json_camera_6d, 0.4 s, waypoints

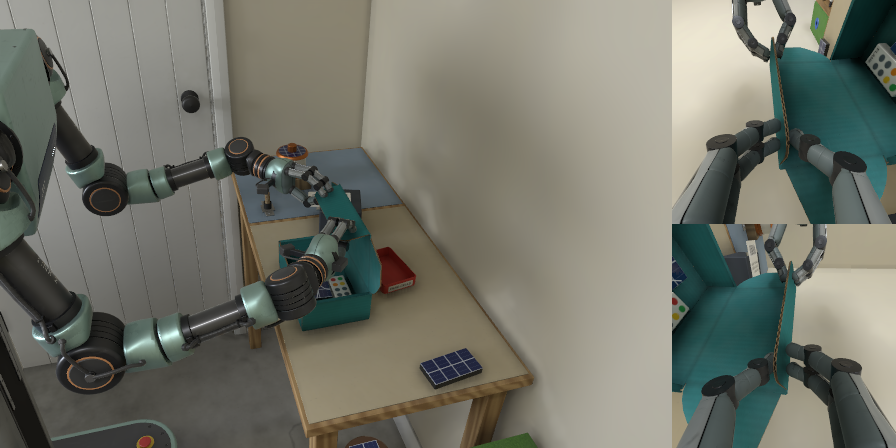R 20 19 1090, 40 -40 83, 1 -90 -44, 5, tips 0 -13 146, 12 10 146, -12 9 145. L -28 -67 1221, 84 40 -36, -5 73 69, 6, tips 0 13 145, 12 -11 147, -12 -10 147. Base. Camera 836, 4 -83 -56
{"right": {"position": [0.020, 0.019, 1.090], "rotation": [-0.916, -0.181, 0.357, 0.007, -0.899, -0.438], "gripper": 0.005, "thumb": [0.000, -0.013, 0.146], "index": [0.012, 0.010, 0.146], "middle": [-0.012, 0.009, 0.145]}, "left": {"position": [-0.028, -0.067, 1.221], "rotation": [-0.541, 0.557, -0.631, -0.051, 0.727, 0.685], "gripper": 0.006, "thumb": [0.000, 0.013, 0.145], "index": [0.012, -0.011, 0.147], "middle": [-0.012, -0.010, 0.147]}, "base": [0.000, 0.000, 0.000]}

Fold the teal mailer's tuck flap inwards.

{"right": {"position": [0.026, 0.002, 1.074], "rotation": [-0.843, -0.516, 0.152, 0.426, -0.812, -0.399], "gripper": 0.027, "thumb": [0.000, -0.024, 0.145], "index": [0.012, 0.021, 0.146], "middle": [-0.012, 0.022, 0.147]}, "left": {"position": [-0.021, -0.086, 1.212], "rotation": [-0.495, 0.230, -0.838, -0.389, 0.804, 0.450], "gripper": 0.031, "thumb": [0.000, 0.023, 0.145], "index": [0.012, -0.026, 0.146], "middle": [-0.012, -0.025, 0.146]}, "base": [0.000, 0.000, 0.000]}
